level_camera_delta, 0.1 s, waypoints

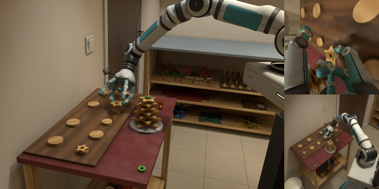R -91 496 1116, -24 76 -61, 78 53 34, 76, tips 0 -93 146, 23 -9 150, -12 -17 93, -16 19 150, -86 -28 147. Base. Camera 566, 1 38 92, 100 -4 0

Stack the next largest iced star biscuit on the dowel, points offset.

R502484499500507500486i489506495m500500500r509492495l500500500 B500501500
